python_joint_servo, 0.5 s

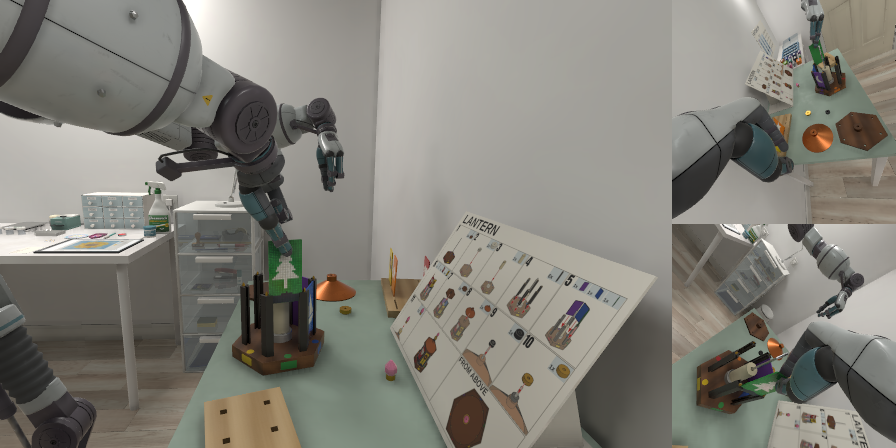R joints 106 61 -105 117 106 -29 -60, 614 -125 228, 36 16 -92, -8 99 14, 0, tips 22 45 153, 25 63 154, 9 56 79. L joints 70 58 -41 86 98 -81 -51, 717 399 286, 0 0 -100, -36 93 0, 3, tips 22 -41 153, 24 -75 155, 8 -54 93. Torso joints 521. Base. Camera 657 -726 371, 7 98 -18, 100 -7 2
right.servo_j([1.846, 1.065, -1.838, 2.040, 1.846, -0.510, -1.040])
right.gripper.move(0.000)
right.move_thumb(0.022, 0.045, 0.153)
right.move_index(0.025, 0.063, 0.154)
right.move_middle(0.009, 0.056, 0.079)
left.servo_j([1.218, 1.019, -0.709, 1.499, 1.718, -1.408, -0.882])
left.gripper.move(0.003)
left.move_thumb(0.022, -0.041, 0.153)
left.move_index(0.024, -0.075, 0.155)
left.move_middle(0.008, -0.054, 0.093)
torso.move(0.521)
base.move(0.000, 0.000, 0.000)

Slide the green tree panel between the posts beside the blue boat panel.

right.servo_j([1.780, 1.040, -1.873, 2.001, 1.831, -0.443, -1.092])
right.move_thumb(0.025, 0.060, 0.148)
right.move_index(0.027, 0.055, 0.152)
left.servo_j([1.216, 1.018, -0.710, 1.498, 1.718, -1.407, -0.883])
left.move_index(0.023, -0.076, 0.155)
torso.move(0.522)
